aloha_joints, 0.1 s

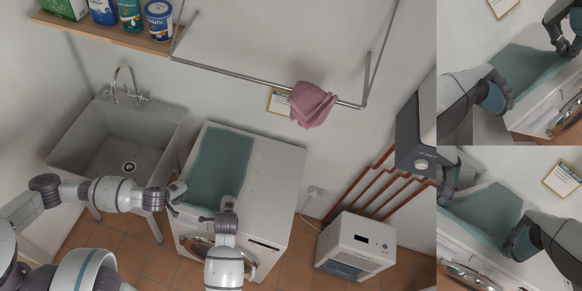R joints -13 40 34 123 42 -70 13, 445 -571 923, 4 0 -100, 97 -23 4, 0, tips 22 42 154, 31 61 154, 6 59 153. L joints 72 -2 -88 99 22 -84 69, 502 -360 928, 4 -2 -100, -88 47 -4, 0, tips 22 -49 152, 30 -69 153, 6 -68 153. Torso joints 538. Camera -98 -508 2265, 56 -1 -83, 3 -100 4
[1.259, -0.041, -1.527, 1.728, 0.385, -1.470, 1.210, 0.00, 0.022, -0.049, 0.152, 0.030, -0.069, 0.153, 0.006, -0.068, 0.153, -0.233, 0.691, 0.590, 2.148, 0.729, -1.229, 0.229, 0.00, 0.022, 0.042, 0.154, 0.031, 0.061, 0.154, 0.006, 0.059, 0.153, 0.538]

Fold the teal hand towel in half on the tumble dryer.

[1.261, -0.032, -1.528, 1.767, 0.369, -1.484, 1.218, 0.00, 0.024, -0.070, 0.144, 0.030, -0.056, 0.148, 0.006, -0.062, 0.151, -0.244, 0.705, 0.606, 2.169, 0.747, -1.261, 0.234, 0.00, 0.024, 0.073, 0.143, 0.029, 0.043, 0.147, 0.006, 0.054, 0.150, 0.538]
